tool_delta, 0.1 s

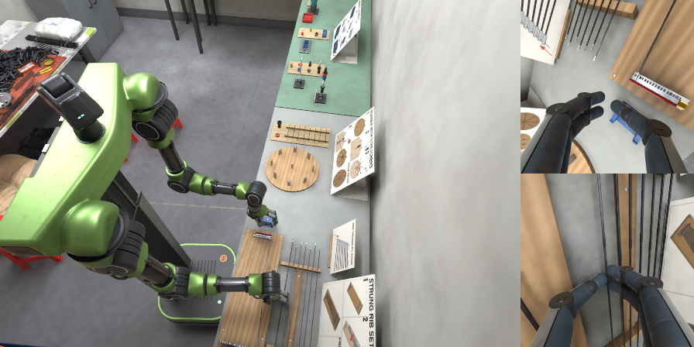R 48 1348 249, 49 87 -10, 85 -50 -18, 0, tips 0 -8 146, 12 8 147, -12 8 147. L 10 1281 576, 54 84 -10, -84 52 -18, 8, tips 0 13 145, 12 -12 146, -12 -12 146. Base. Camera 2178, -3 83 55, 100 3 0

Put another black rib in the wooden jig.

R500504492500500500501t500505497i500496498m500495498 L500500500500500500501t500501501i500500500m500500500 B500500500
